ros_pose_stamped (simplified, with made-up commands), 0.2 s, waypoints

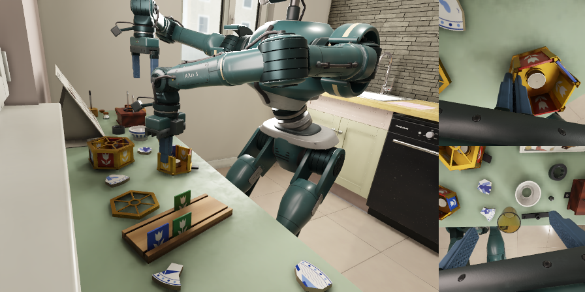R 354 -315 233, 0 0 -100, 0 -100 0, 110. L 426 -65 48, 1 0 -100, -94 -34 0, 2. Base. Camera 784 520 339, -65 -68 -34, -74 67 8
right_pose: {position: {x: 0.3538, y: -0.3149, z: 0.2330}, orientation: {x: 1.000, y: 0.000, z: 0.000, w: 0.000}}
right_gripper: {position: 0.1100}
left_pose: {position: {x: 0.4255, y: -0.0647, z: 0.0482}, orientation: {x: 0.819, y: -0.574, z: 0.004, w: 0.000}}
left_gripper: {position: 0.0015}
base: {forward: 0.0000, left: 0.0000, turn_left: 0.000}

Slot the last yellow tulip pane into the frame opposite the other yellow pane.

left_pose: {position: {x: 0.4256, y: -0.0649, z: 0.0452}, orientation: {x: 0.819, y: -0.574, z: 0.004, w: 0.000}}
left_gripper: {position: 0.0000}
base: {forward: -0.0001, left: 0.0002, turn_left: 0.000}
